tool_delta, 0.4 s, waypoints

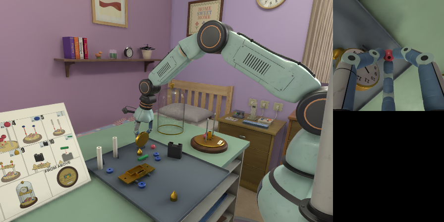R -118 388 926, -20 97 14, 41 -5 91, 15, tips 0 -15 146, 14 8 145, -13 7 146. Base. Camera 1298, 1 27 96, 100 -3 0

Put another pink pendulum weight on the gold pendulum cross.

R454540439500499501485t500507497i491495496m510495495 B500499500
